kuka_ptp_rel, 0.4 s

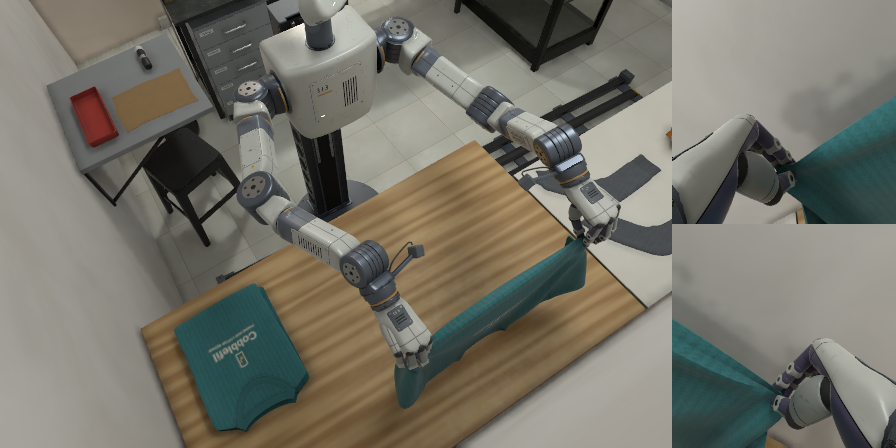R joints 96 21 -75 44 -119 51 -157, 853 -202 386, 37 3 -93, 93 6 37, 2, tips 15 31 124, 21 47 125, 5 47 126, -12 47 122, -28 49 110. L joints 79 18 -32 57 24 -70 19, 825 240 387, 37 2 -93, -93 -6 -37, 0, tips 16 -31 123, 21 -46 124, 5 -44 124, -12 -46 122, -28 -49 110. Torso joints 701. Base. Camera 1010 -385 1322, -47 17 -87, 47 88 -9

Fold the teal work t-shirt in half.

R: PTP_REL {A1 -1.23, A2 3.80, A3 -0.39, A4 7.05, A5 -1.15, A6 0.77, A7 3.39}
R: GRIP(0.0)
L: PTP_REL {A1 -2.63, A2 2.18, A3 -0.92, A4 5.88, A5 0.52, A6 -1.84, A7 2.36}
